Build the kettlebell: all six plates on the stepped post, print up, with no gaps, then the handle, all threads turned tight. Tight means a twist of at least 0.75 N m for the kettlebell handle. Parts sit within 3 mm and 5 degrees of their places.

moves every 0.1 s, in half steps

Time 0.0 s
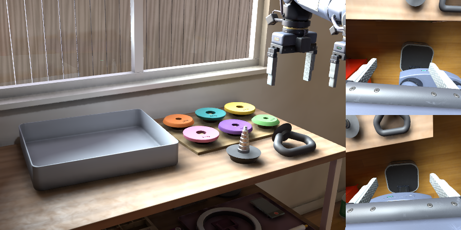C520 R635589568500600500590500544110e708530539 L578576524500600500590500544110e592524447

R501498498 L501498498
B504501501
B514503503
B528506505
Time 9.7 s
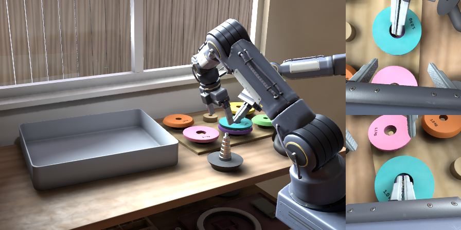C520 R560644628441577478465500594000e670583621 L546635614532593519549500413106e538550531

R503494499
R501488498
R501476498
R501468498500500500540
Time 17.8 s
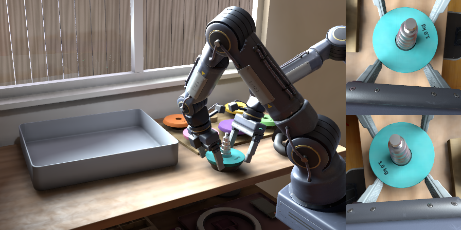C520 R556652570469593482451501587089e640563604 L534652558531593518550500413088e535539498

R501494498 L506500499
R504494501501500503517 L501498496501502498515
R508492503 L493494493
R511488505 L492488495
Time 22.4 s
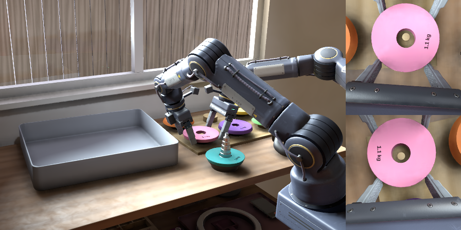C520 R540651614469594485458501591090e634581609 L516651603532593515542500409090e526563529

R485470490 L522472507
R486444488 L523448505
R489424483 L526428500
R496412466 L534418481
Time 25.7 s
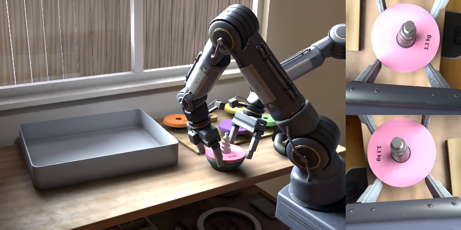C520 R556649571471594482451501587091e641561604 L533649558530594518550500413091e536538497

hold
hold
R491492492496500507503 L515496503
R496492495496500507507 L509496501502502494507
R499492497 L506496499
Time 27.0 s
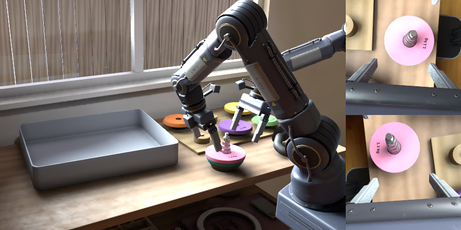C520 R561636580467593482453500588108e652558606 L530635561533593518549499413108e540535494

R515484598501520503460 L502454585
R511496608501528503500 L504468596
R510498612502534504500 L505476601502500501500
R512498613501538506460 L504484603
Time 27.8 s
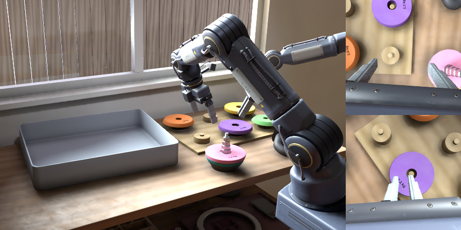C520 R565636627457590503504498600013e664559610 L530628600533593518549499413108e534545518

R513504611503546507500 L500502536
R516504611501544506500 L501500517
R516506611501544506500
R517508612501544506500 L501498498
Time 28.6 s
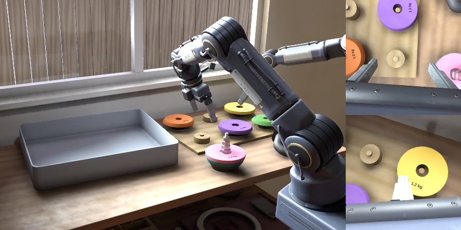C520 R571640673460587529559500581000e659567613 L530629603533593518549500413108e534548522

R512508580501522503500e477548516
R512504558
R509502537502506501500
R505500518
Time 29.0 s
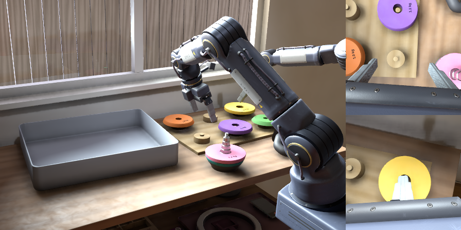C520 R573641684461586533565500576000e656574616 L530629603533593518549500413108e534548522

hold
hold
hold
R501510496
R499524494
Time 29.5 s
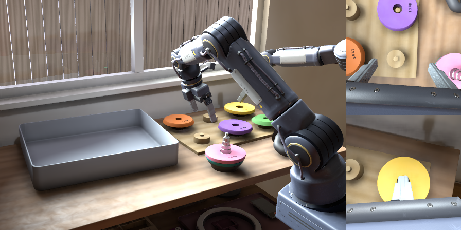C520 R573642685461586533565500576000e655575616 L530629603533593518549500413108e534548522

R499528494
R501520498
R501514498
R501508498502500501532
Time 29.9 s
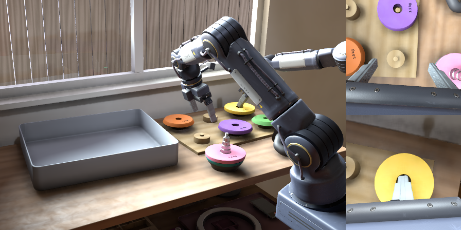C520 R573647684461586533565500576000e655577617 L530629603533593518549500413108e534548522

R501504498
R504500498500500500500
hold
R501498498
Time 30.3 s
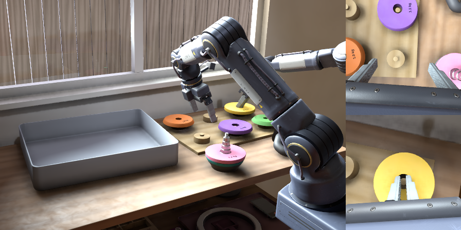C520 R573647684461586533565500576010e655577617 L530629603533593518549500413108e534548522

hold
R501496498
hold
R501492498
R501484498500498500500
R501472496500496500500
R498454489502492501500
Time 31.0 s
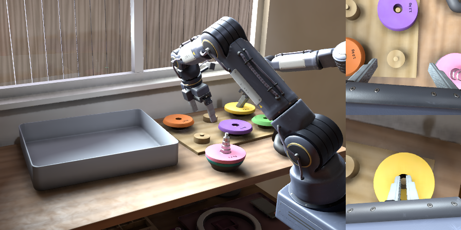C520 R573647684461586532564500577010e655577617 L530629603533593518549500413108e534548522

R495440475502488501500
R489448445502478501500
R481468416502470501500
R477480396500460500500
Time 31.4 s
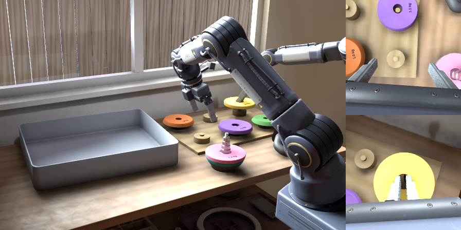C520 R570639674457586527552500585010e659570615 L530629603533593518549500413108e534547522

R477484389500454500500e530486498
R478486388501450503500
R479490390501450503500
R476490391499452502500
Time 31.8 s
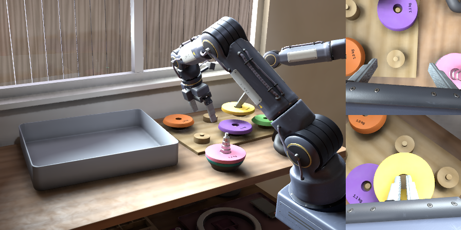C520 R565637652450586510520500598010e665567615 L530629603533593518549500413108e534548522

R478494395500458500500
R483502410500468500500
R485506428501478503500
R491508448499486502500
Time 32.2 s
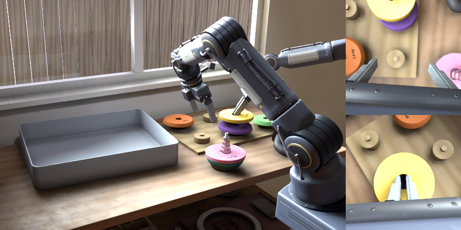C520 R561639633449586498496500600011e664567614 L530629603533593518549500413108e534548522

R496504469500492500500
R499498483
hold
hold
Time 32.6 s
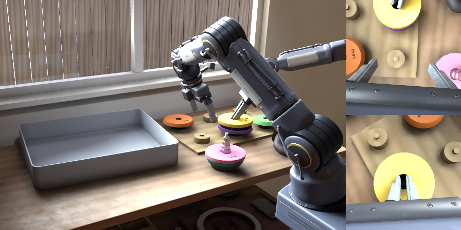C520 R560641629450586496492500600011e663567614 L530629603533593518549500413108e534548522

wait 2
R504500498
R504508498
R504512498
R503508499501500503495
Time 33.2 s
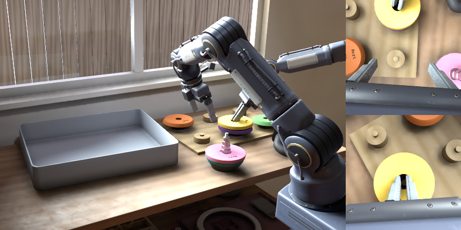C520 R560643629450586496492500600011e663568615 L530629603533593518549500413108e534548522

R501504498501500503495
R503502499500500500495
hold
R504504498498500499495
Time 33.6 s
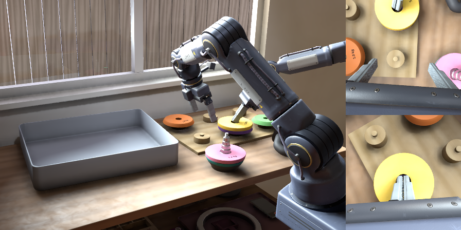C520 R560644629449586496492500600001e663569615 L530629603533593518549500413108e534548522

R502500497500500500500
L503498499
R504492498 L508500505
R503486499 L517504514
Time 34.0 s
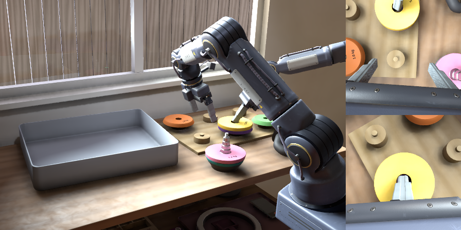C520 R560644629449586496492500600000e663568615 L530629604533593518549500413108e534548522

R503476499 L530508527
R503468499500498500540e504498501 L542510537e515508536
R516466505501486496540 L555514551e520512546
R532472514502472489540 L559516556e522516550
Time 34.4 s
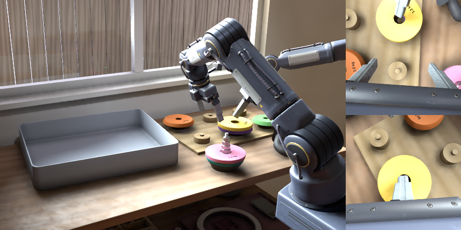C520 R561638629450587495488500599000e665568615 L538631611533593518549500413108e537549529

R550478526504456486540 L557518552
R561484531507448483540 L546512540
R556492527505454484540 L533508529
R539496516503468488540 L521504519
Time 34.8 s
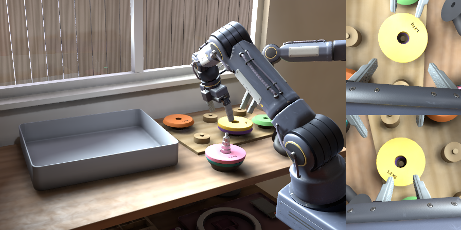C520 R572635635464592484457499590048e666571617 L548635621533593518549500413108e540553537

R519500508502484494540 L510502507
R506498502501494498540
R501500498500500500531 L501498498
hold
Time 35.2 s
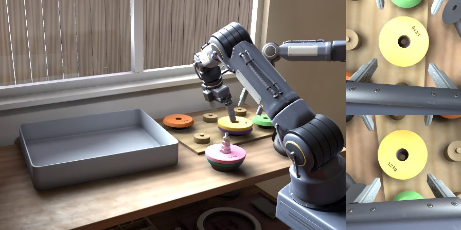C520 R575635636467593481451500587105e666572617 L549635622533593518549500413108e541553538

hold
R501498498
hold
L499498497
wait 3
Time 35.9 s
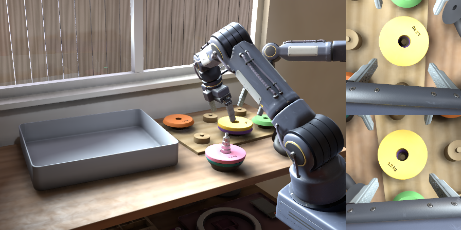C520 R575635636467593482451500587108e666572617 L549635622533593518549500413108e541553538

R498514499 L499514497
R498530499 L499530497
R498542499 L498542496
R498542499 L498542499
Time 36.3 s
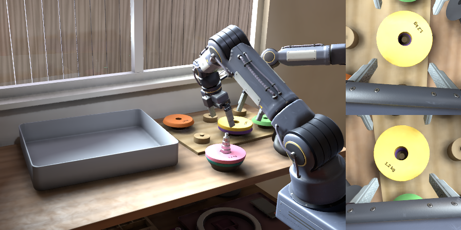C520 R574642636467593482451500587108e665574618 L548642621533593518549500413108e540555539

R498540496 L501540498
R498534496500500500481 L503532499502500501481
R499520497 L503520499
R498508496 L504510501
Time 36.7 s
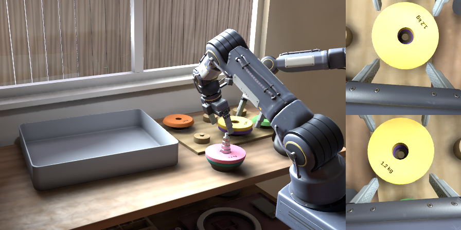C520 R574648636467593481451500587108e664577619 L549648622532593519549500413091e539558541

R493502493 L508502503
R489500491 L514498504
R485498490 L517498507
R482498488 L521498509
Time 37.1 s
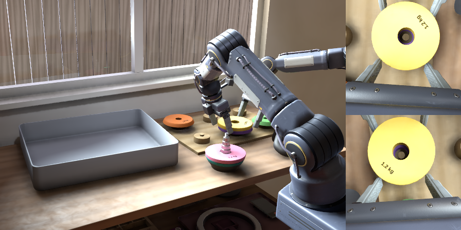C520 R573648636469593482451501587090e664577619 L549648622531593518550500413090e539558541

Re489512502
hold
L522496507
hold
R482496488 L522494507
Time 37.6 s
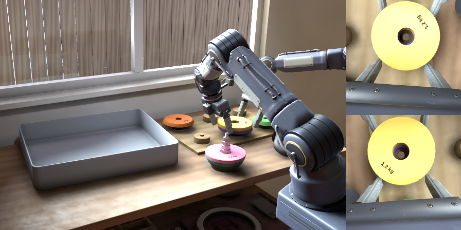C520 R573648636470594482451501587090e663578619 L549648622530594518550500413090e540558542

R482486488 L522484507
R482470488 L522468507
R482442483 L523442505
R480422475 L521424497
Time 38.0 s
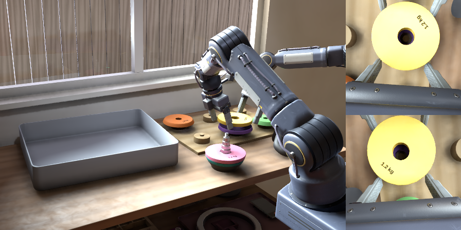C520 R573642636470594483451501587090e663575618 L548642622530594517550500413090e540556540

R474416449 L515418469
R465422419 L506422439
R459434394 L498438415
R455446382e487464480 L496450404
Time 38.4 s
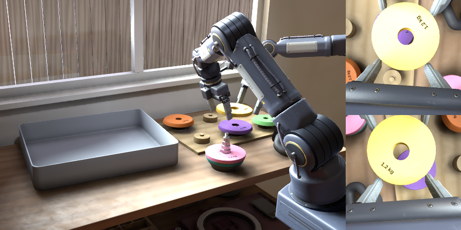C520 R569629621470594483451500587090e663566613 L545629607529594518550501413090e540545527

R456458380e483472482 L495462401
R455460379 L497464400
R455466375 L496472397
R455472375 L495480394
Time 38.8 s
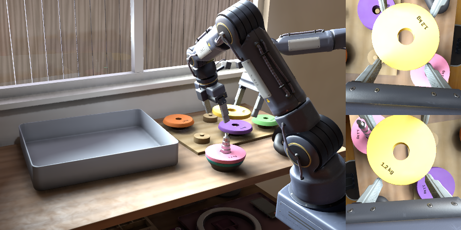C520 R564625599471594483451501587090e659559609 L539624585529594518550501414091e541536508

R455484375 L495490394
R456492378 L497498400
R460498393 L499504413
R466496410 L505506431
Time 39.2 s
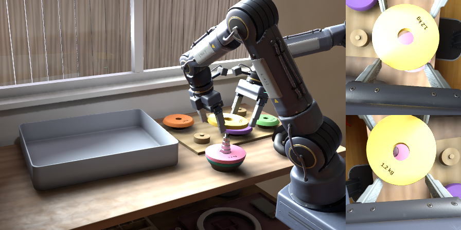C520 R558626578471594483452501588091e652554603 L534625565529594519551502414091e546531493

R470496430e472502489 L509506451
R475494447 L514502468
R479490467 L519500486
hold
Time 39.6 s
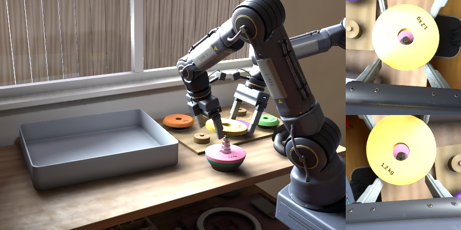C520 R557627571471594483452501588091e647553601 L532626558529594519551501414091e548530488

hold
hold
R484490485498498511500 L524506504
R483498482 L522516503
R485514483 L524532504
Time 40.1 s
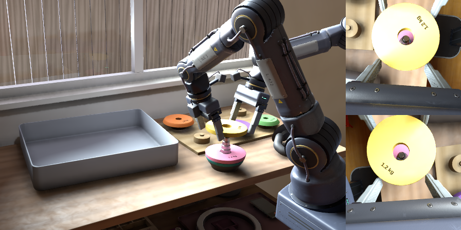C520 R557628571471594483451501587091e647554601 L532628557529594519551501414091e548530488

R484530487 L524542506
R484544487498498511500 L524552506
R483546486 L523554508
R483536486 L524544506
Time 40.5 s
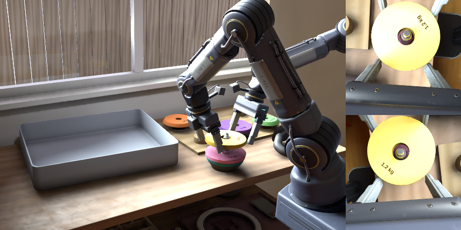C520 R557637571471594483452501587091e645557602 L532637557529594519551501414091e543533492

R483522486 L524530506
R483512486 L523520505
R483510486 L523518505
R483506486 L522514507
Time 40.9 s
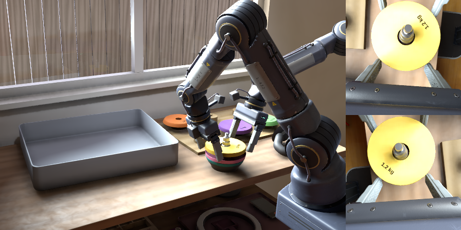C520 R557643571471594483452500588091e643558603 L533644557529594519551501414090e540535495

R481508485 L520512506
L520504506
L520500506503504495500
hold
hold
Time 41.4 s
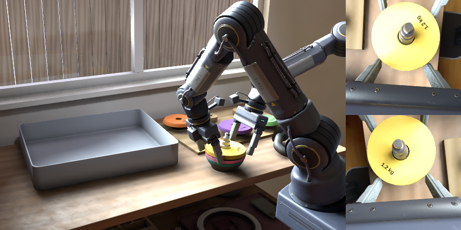C520 R557646571471594483452500588091e643559603 L533646557530594519551501414090e539536495

R486490488 L513500502502504494503
R491490492498498511507 L508500498502504494507
R494490494499498509500 L505500496
R498488496498498506517 L502498497501504498518
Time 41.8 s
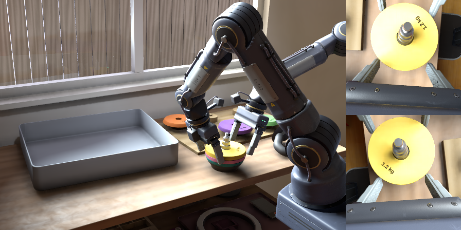C520 R557646571469594483451500587090e643559603 L533646557532593519550500413104e538536495

R499488497 L496494495
R504484498 L493490493
R508472503e518494505 L496474495
R506452502e519488500 L500454500
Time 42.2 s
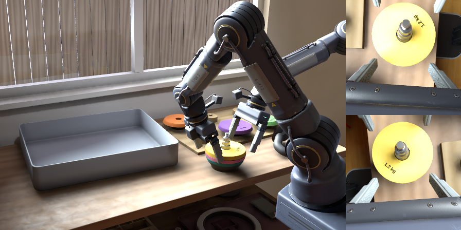C520 R557641571467593482451500587108e646558604 L532643556532593519549500413108e539536494

R502430501e520478494 L502428501
R504416505e525474490 L504412505
R510422528e532482499 L510422528
R518442557e538496511 L518442557
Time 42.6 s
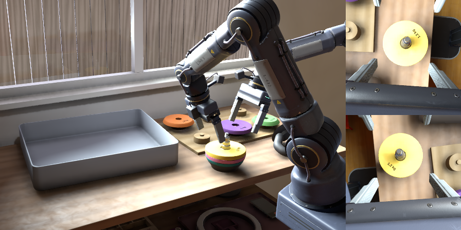C520 R559626575467593482451499587108e651553602 L533627560532593519549501413108e545531490

R523470582 L524468583
R526490596 L529486598
R527498597 L529498598
R528500600 L530498601
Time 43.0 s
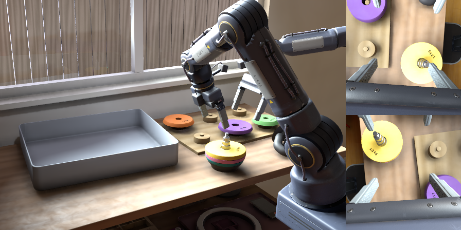C520 R564623595467593482451500587108e659556607 L538624580532593518549500413108e542534500

R530500601 L530498601
R527502597 L529498598
R527504597 L529502598
R529510598 L528506600
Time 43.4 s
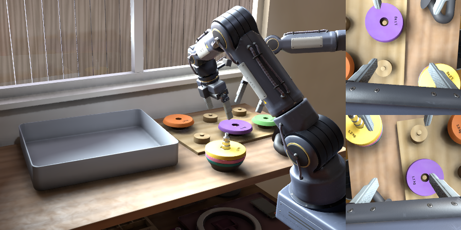C520 R568624613467593482451500587108e665561611 L543624599532593518549500413108e539540517

R527520597e508540524 L527518597
R525530593e502546526 L527528594
R521542574500500500500 L521542574
R515550553 L515550553
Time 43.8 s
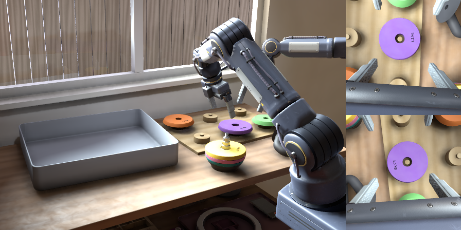C520 R574632633467593481451500587108e666569616 L548632619532593518549500413108e540550533

R509546527 L509546527
R502536511 L504534512
R502518501 L502518501
hold
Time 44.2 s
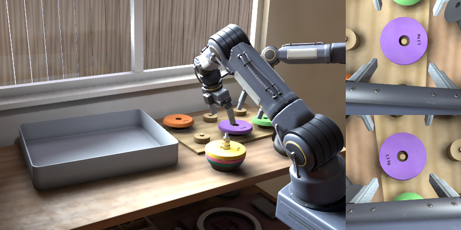C520 R574638636467593481451500587108e666573617 L549638622532593519549500413108e540554538

hold
hold
R500516500 L500516500
R500534500 L500534500
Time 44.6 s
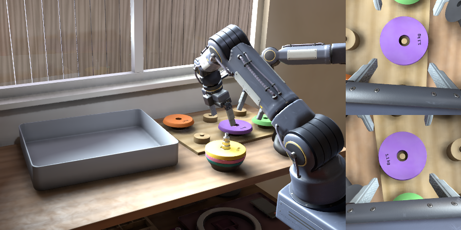C520 R574640636467593482451500587108e666574618 L549640622532593519549500413108e539555539

R500548500 L500548500
R501546498 L500546500
R501542498 L501542498
R499534497500500500481 L501534498500500500481
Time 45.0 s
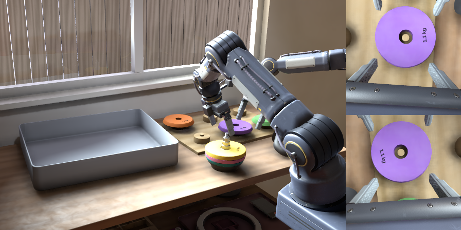C520 R574650636467593481451500587108e665578619 L549650622532593519549500413108e538559541

R498520496 L503520499
R496508495 L504508501
R492500495 L511500502
R488500492 L514500504
